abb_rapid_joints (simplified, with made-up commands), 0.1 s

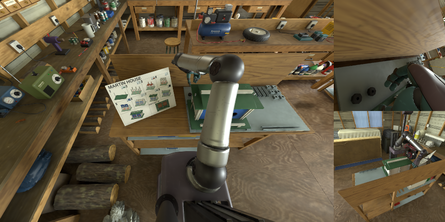R joints 8 48 27 71 -64 73 82, 658 -40 156, -21 -17 -96, 62 -78 0, 35, tips 15 22 125, 23 72 125, 7 71 125, -10 40 66, -21 39 59. Torso joints 715. Base. Head 0 56. Camera 14 153 728, 56 0 -83, 0 -100 0
MoveAbsJ [8.0,48.1,27.2,71.1,-64.2,72.6,82.2], v10, fine, tool0;
g_MoveTo 34.7;
Set_thumb [14.9,22.0,124.8];
Set_index [23.4,71.9,125.3];
Set_middle [6.7,71.5,125.4];
Set_ring [-10.1,39.8,65.5];
Set_little [-21.2,39.2,59.4];
Set_torso [714.7];
Set_base [0.0,0.0,0.0];
Set_head [0.0,56.0];

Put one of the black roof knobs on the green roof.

MoveAbsJ [6.7,55.4,25.6,69.0,-65.6,73.2,90.8], v400, fine, tool0;
g_MoveTo 34.3;
Set_thumb [15.0,21.8,124.8];
Set_index [24.1,71.3,125.9];
Set_ring [-10.2,39.8,65.7];
Set_little [-21.6,39.4,58.8];
Set_base [-0.1,0.0,0.0];
